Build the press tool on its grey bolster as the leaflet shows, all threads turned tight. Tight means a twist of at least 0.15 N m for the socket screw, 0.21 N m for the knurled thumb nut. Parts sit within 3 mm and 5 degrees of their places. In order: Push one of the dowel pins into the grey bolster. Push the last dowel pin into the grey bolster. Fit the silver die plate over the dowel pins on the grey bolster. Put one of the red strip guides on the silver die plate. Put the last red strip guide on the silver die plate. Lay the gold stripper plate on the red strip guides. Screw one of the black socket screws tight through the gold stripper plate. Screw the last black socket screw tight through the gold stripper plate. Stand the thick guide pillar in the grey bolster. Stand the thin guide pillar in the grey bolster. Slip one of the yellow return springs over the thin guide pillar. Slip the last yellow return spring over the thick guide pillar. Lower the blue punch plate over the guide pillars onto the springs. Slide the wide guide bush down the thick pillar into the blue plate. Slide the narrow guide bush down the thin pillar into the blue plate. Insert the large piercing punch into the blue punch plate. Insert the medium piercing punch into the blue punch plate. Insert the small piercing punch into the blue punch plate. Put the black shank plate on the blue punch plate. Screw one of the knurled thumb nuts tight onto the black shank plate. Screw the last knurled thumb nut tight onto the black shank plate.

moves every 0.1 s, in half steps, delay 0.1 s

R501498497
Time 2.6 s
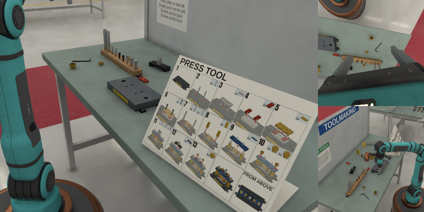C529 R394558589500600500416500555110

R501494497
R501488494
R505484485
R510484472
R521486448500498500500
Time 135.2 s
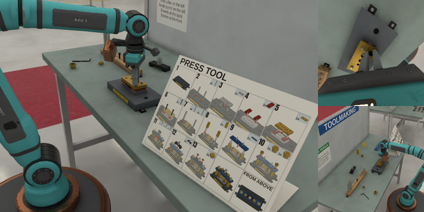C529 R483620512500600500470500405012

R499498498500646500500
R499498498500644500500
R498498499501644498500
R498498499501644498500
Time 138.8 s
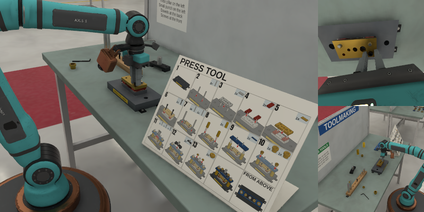C529 R483620511500600500574500433020

R499498498500358500500
R497498499500356500500
R498498499500356500500
R498498500500356498500
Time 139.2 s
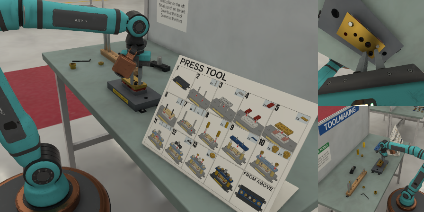C529 R483620511500600500600500505020

R498498500500354498500
R498498499501354498500
R498498499500354500500
R499498499500356500500
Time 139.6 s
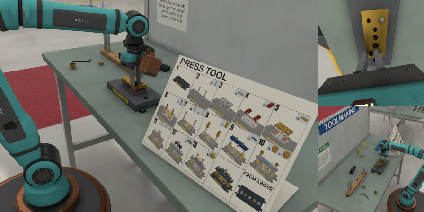C529 R483620512500600500566500575020

R499498498500356500500
R499498498502356499500
R500498498502356500500
R498498498502356500500
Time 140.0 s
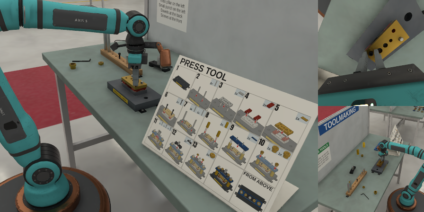C529 R483620512500600500492500600020

R498498498500356498500
R498498499501354498500
R498498499500354500500
R499498499500354500500
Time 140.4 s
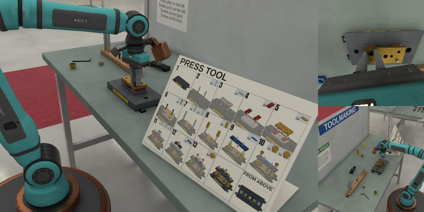C529 R483620512500600500422500563020

R499498498501356502500
R499498498501356502500
R498498498500356500500
R498498498500356500500
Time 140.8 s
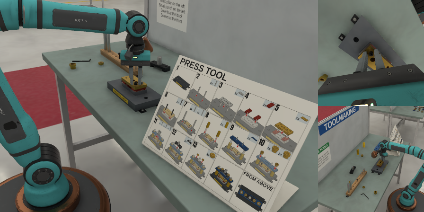C529 R483620512500600500401500488020

R498498498500356500500
R498498499500354500500
R500498500500354500500
R499498499500354500500
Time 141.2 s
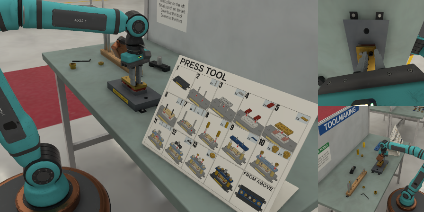C529 R483620512500600500440500420020

R499498498498356501480
R499498498499384503500
hold
R498498498500496500500
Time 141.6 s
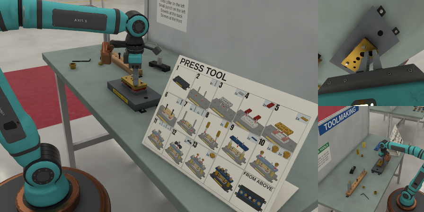C529 R483620512500600500509500400011

R498498498500560500500
R498498498500608500500
R498498498500632500500
R498498498500642500500
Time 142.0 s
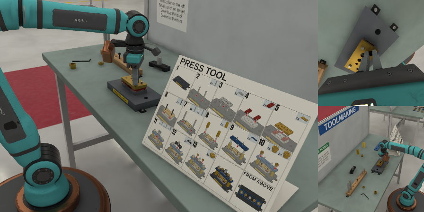C529 R483620512500600500479500402011

R499498498500644500500
R499498498500644500500
R499498498500644500500
R498498499500644500500
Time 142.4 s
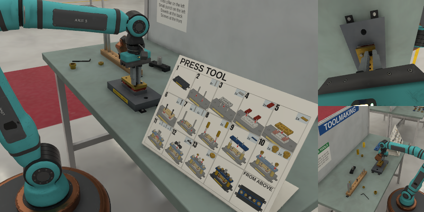C529 R483620512500600500415500447011

R498498499500644500500
R499498498500638500500
R500498498500612498500
R500498498500584498500
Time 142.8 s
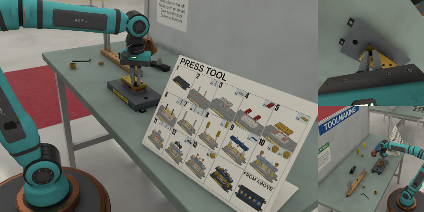C529 R483620512499600500403499522011

R499498498499564498500
R499498498499554498500
R499498498500550500500
R499498498500552500500
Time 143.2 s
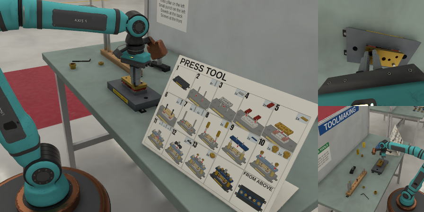C529 R483620512500600500418500557011

R499498498500576500500
R499498498500604500500
R499498499500626500500
R500498497500638500500
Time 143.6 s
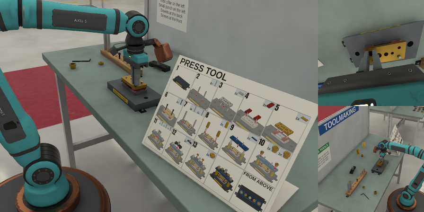C529 R483620512500600501450500587011

R501498498500642500500
R500498498498644500500
R500498498498644500500
R500498498498646500500
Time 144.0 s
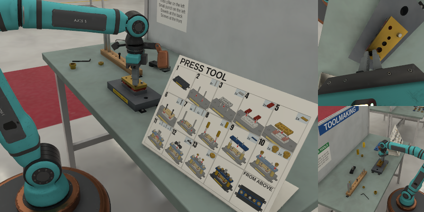C529 R483620512500600501526499597011

R499498498500646500500
R501498497500644500500
R500498497500644500500
R499498497500644500500
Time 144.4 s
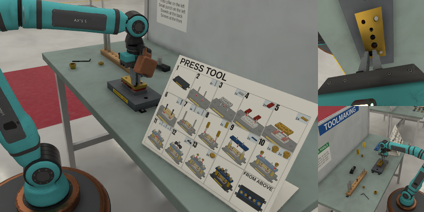C529 R483620512500600500587500548011

R499498497500646500500
R498498498500646502500
R498498498500496500500
hold
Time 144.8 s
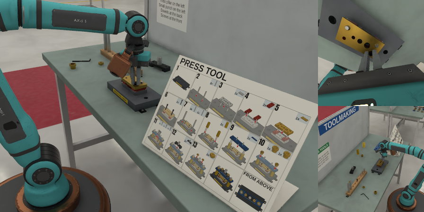C529 R483620512500600500596499473011

hold
hold
hold
R500498500500494498510
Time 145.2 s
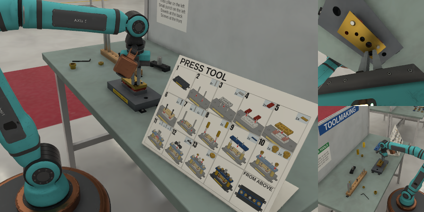C529 R483620512500600500600500501011

hold
hold
R498498498
hold
hold
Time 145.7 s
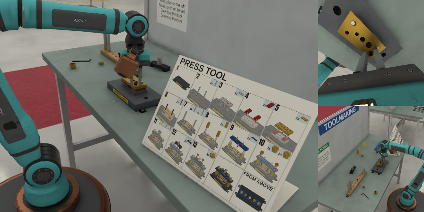C529 R483620512501600500600499502021

hold
R498486500
R498476500
R498466502500496500500
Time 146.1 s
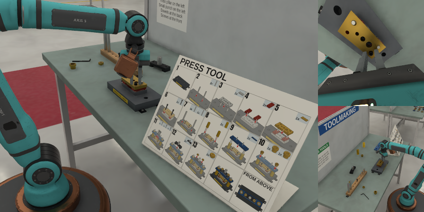C529 R483620512501600500600499502021

R496464508500488500508
R491468526500468500500
R486474547500446500500
R477482578500416500500
